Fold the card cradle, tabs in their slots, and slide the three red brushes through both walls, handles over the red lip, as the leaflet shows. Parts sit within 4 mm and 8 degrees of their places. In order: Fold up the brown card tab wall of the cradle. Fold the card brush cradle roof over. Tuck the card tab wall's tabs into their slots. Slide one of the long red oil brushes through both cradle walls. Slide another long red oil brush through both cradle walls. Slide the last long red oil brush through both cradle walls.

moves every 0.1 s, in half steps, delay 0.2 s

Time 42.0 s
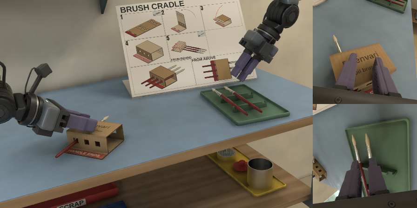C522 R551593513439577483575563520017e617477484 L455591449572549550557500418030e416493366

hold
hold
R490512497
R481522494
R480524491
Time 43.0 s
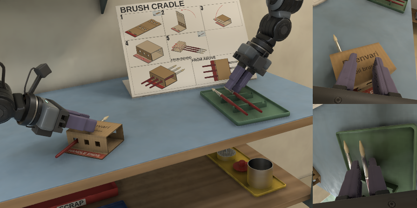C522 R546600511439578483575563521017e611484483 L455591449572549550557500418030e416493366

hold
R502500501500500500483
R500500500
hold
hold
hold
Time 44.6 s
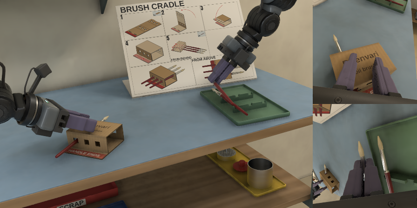C522 R530591508433574495573567508008e616484478 L455591449572549550557500418030e416493366

R403488481502532513500
R404500485501532511500
R403510496501530511500
R405520501501528511500
R415530504501526509500
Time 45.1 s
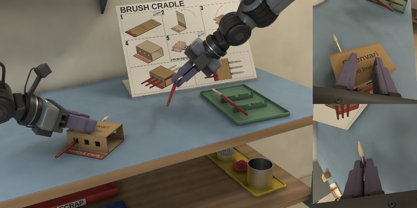C522 R501588503426565519563576486008e607501463 L455591449572549549557500418030e416493366

R432540503502522507500
R454550500503516505500
R475542498501508503500
R492520498
hold
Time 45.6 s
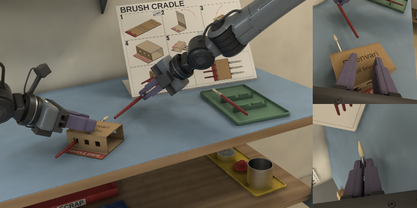C522 R482597504427559534554581475008e590512455 L455591449572549550557500418030e416493366

hold
hold
hold
R502502501
R501502503
hold
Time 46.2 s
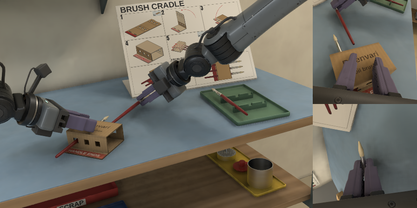C522 R481600503427559535553581475008e587513455 L455591449572549550557500418030e416493366

hold
hold
R492500485
R482500471
R478502463500502500500
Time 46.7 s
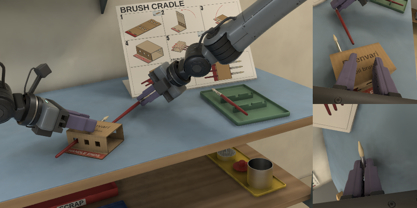C522 R481600504427559535553581475008e587513455 L455591449572549550557500418030e416493366

R481500462
R479500455499500497500
R478500446497500495500
R475500441497500495500
R476502444497500495500
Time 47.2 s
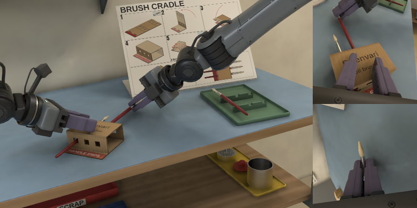C522 R475600493428560535554580474008e585515450 L455591449572549550557500418030e416493366

R478500451497500495500
R479500455497500495500
R477500448497500495500
R474500439498500493500
R472500438497500495500
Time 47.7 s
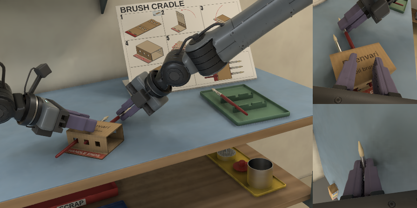C522 R468600479431564533558576472008e581517444 L455591449572549550557500418030e416493366

R476500446
R485502463
R494502481500500500510
R498500493500500500509
hold
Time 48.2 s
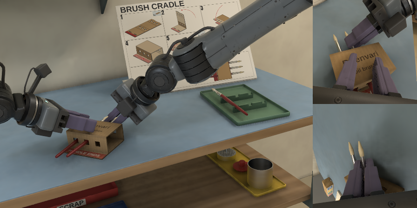C522 R462600465433567532560574471008e576518437 L455591449572549549557500418030e416493366

hold
R503498499
R515486492
R532474492501498498500e542494493
R557472512501490496500
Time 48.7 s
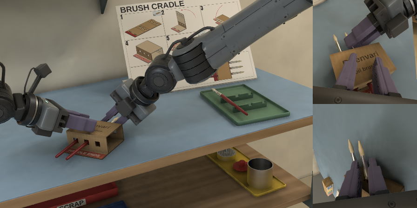C522 R462600465433567532560575471017e576518436 L455591449572549550557500418030e416493366

R574474537499482496500
R587480549499478496500
R590486546499478496500
R589490542499478496500
R588488541499476496500
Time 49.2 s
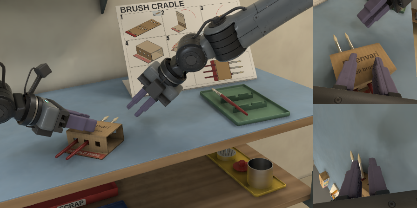C522 R481593471432569523566572480017e595513444 L455591449572549550557500418030e416493366

R591490544499476496500
R591490544497476495500
R589490544497476495500
R587492549499478496500
R586496551499478496500
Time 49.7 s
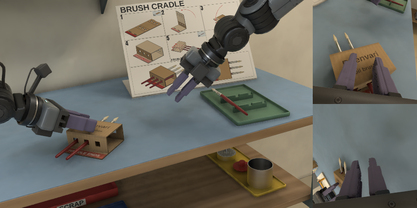C522 R506590483432573507572569494017e613498461 L455591449572549550557500418030e416493366

R583496556499478496500
R579498561499478496500
R578500563500478494500
R576502565500478494500
R571506565499478496500
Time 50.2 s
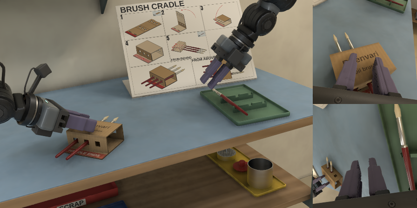C522 R529588498435576493575565510017e620483475 L455591449572549550557500418030e416493366

R545522548499484497500
R519538525499490497500
R503530505
R499510502
hold
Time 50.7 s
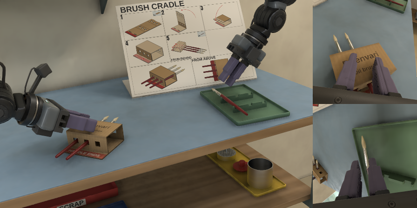C522 R542594510439577483575563520017e615481483 L455591449572549550557500418030e416493366

hold
hold
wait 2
R501500498
hold
hold
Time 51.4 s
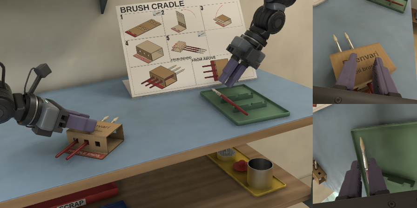C522 R542594510439578483575563520017e614482483 L455591449572549550557500418030e416493366

R500500500
hold
R494506498
R487518496
R481524494
R482524492
R485520495
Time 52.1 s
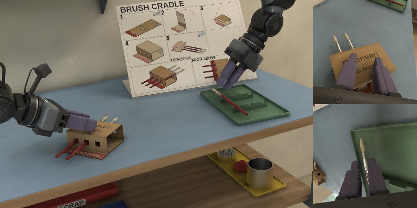C522 R539597510439578483575563520017e611485482 L455591449572549550557500418030e416493366

R489516496
R492510498
hold
R500502500
R501502498500500500483
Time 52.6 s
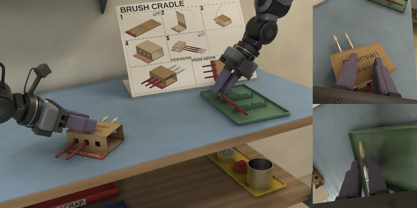C522 R536601509439578483575563520017e608488482 L455591449572549550557500418030e416493366

hold
hold
hold
hold
hold
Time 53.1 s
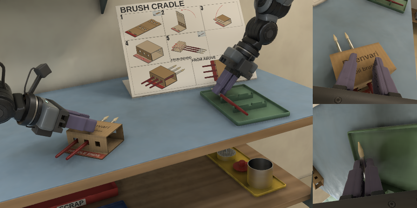C522 R536601509439578483575563520008e608488482 L455591449572549550557500418030e416493366

R500498500
R500486500
R496474499
R475464494501512504500
R446458486501524509500
R431466480501528511500e523512463
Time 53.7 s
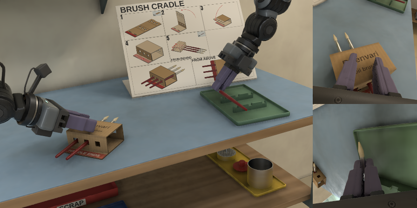C522 R534596508438577486575564518008e612485481 L455591449572549550557500418030e416493366

R428476481500530513500
R431482480500532513500
R433482480501532511500
R432486482501530511500
R431492486503530511500
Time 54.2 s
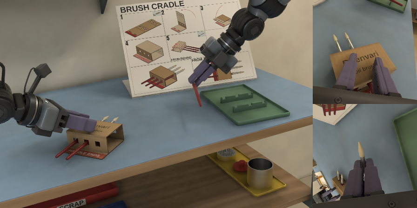C522 R516589504429571503571571499008e615490473 L455591449572549549557500418030e416493366

R428502489503530511500
R427514491500530513500
R432528495501528511500
R440538497501526509500
R457546496502520507500
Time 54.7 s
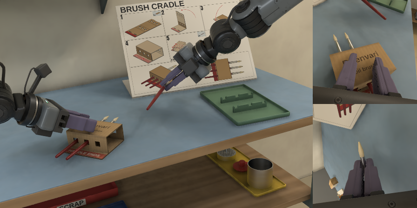C522 R497590501426562524560578481008e607502460 L455591449572549550557500418030e416493366

R472548495501512504500
R489530496
R498510499500502500500
hold
hold
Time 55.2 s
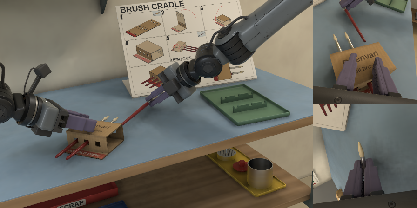C522 R488600500427559535553581475008e593512452 L455591449572549550557500418030e416493366

hold
hold
R502500501
R502500501
R502500501
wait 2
R492500487
R483500474502502501500
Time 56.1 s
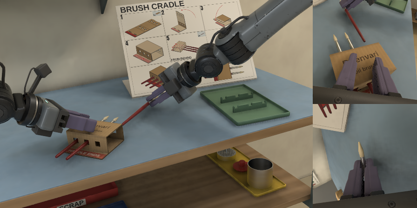C522 R488600501427559535553581475008e593512452 L455591449572549550557500418030e416493366

R480502464
R481502460
R479500455499500497500
R475500448
R472500443
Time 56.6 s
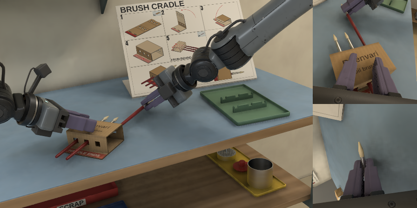C522 R484600494427558536553581475008e591513448 L455591449572549550557500418030e416493366

R476500444499500497500
R479500449
R479500453
R477500448499500497500
R473500441
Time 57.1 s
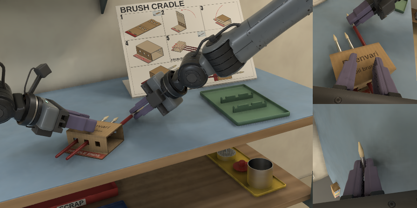C522 R476600478428560535555580474008e588516439 L455591449572549550557500418030e416493366

R472500438
R476500444
R485500463
R493500483500500500510
R498500493500500500509
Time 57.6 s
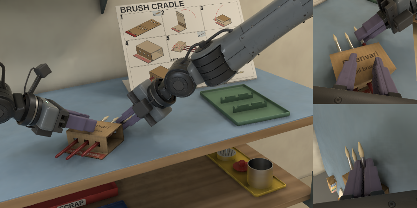C522 R470600464429561535555579473008e583517433 L455591449572549549557500418030e416493366

R501502496
R501502498
R503498499 L501502498
R515486494 L501486498
R532472487e540490486 L497464497e471474480
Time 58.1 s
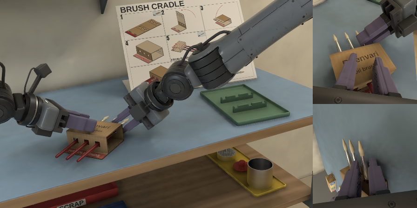C522 R469600462429561535555579473017e582517431 L455591449572549550557500418030e416493366

R537446483 L483440488
R538424481500500500540 L468426477500500500540
R540414481500500500540 L459420470500500500540
R542416480500500500540 L459422470501500498540
R537426483500500500540 L463432473501500498540
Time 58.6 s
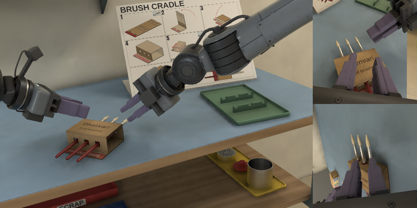C522 R476589458429562535556579473017e595514429 L451579446571550550557500418030e407485359

R528440486500500500540 L471446480500500500540
R515466492502500501540 L485470489500502500536
R505490497502500501540 L495490496
R500500500500500500538
hold
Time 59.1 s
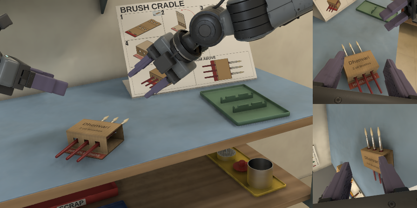C522 R485571454430562535556579473056e608507427 L443563440571550549557500418070e399474348

hold
hold
hold
hold
hold
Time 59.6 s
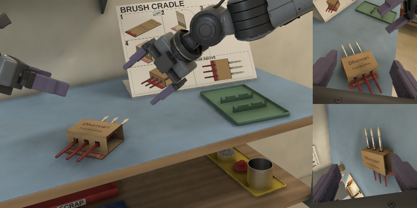C522 R485571454430562535556579473094e608507427 L443563440571550549557500418094e399474348

hold
hold
hold
hold
hold
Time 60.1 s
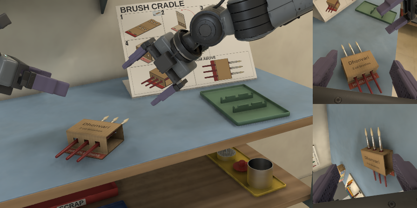C522 R485571454430562535556579473094e608507427 L443563440571550549557500418094e399474348

hold
hold
hold
hold
hold
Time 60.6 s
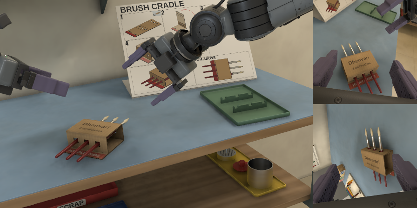C522 R485571454430562535556579473094e608507427 L443563440571550549557500418094e399474348

done
